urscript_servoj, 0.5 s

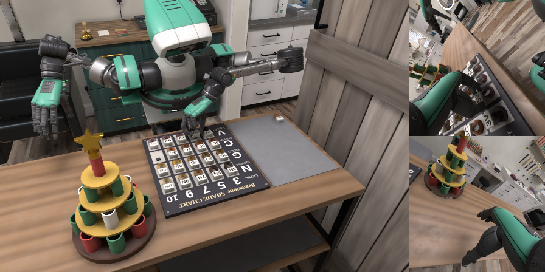R joints 79 131 -32 129 107 -72 35, 367 -436 1024, 1 -1 -100, 92 -38 1, 96, tips 15 -12 123, 21 106 124, 4 106 125, -13 107 122, -28 104 102. L joints 129 47 -93 132 104 -52 -8, 384 -14 905, 17 -1 -98, 1 100 -1, 24, tips 15 -27 124, 24 -66 126, 7 -66 125, -10 -43 56, -22 -41 51. Torso joints 115. Base. Camera 1183 -271 1503, -75 28 -60, 35 94 0
servoj([1.3826, 2.2917, -0.5523, 2.2475, 1.8601, -1.2650, 0.6127]) # right
rq_move(0) # right
set_thumb([0.015, -0.012, 0.123]) # right
set_index([0.021, 0.106, 0.124]) # right
set_middle([0.004, 0.106, 0.125]) # right
set_ring([-0.013, 0.107, 0.122]) # right
set_little([-0.028, 0.104, 0.102]) # right
servoj([2.2436, 0.8236, -1.6200, 2.2962, 1.8097, -0.9039, -0.1428]) # left
rq_move(193) # left
set_thumb([0.015, -0.027, 0.124]) # left
set_index([0.024, -0.066, 0.126]) # left
set_middle([0.007, -0.066, 0.125]) # left
set_ring([-0.010, -0.043, 0.056]) # left
set_little([-0.022, -0.041, 0.051]) # left
set_torso([0.115])
set_base([0.000, 0.000, 0.0000])

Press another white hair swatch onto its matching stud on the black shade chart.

servoj([1.3818, 2.2911, -0.5517, 2.2472, 1.8599, -1.2651, 0.6130]) # right
servoj([2.2210, 0.8147, -1.6393, 2.2955, 1.7706, -0.8855, -0.1365]) # left
rq_move(233) # left
set_thumb([0.017, -0.042, 0.120]) # left
set_index([0.023, -0.058, 0.124]) # left
set_middle([0.006, -0.059, 0.122]) # left
set_ring([-0.010, -0.043, 0.055]) # left
set_little([-0.021, -0.042, 0.052]) # left
set_base([0.000, 0.000, 0.0003])
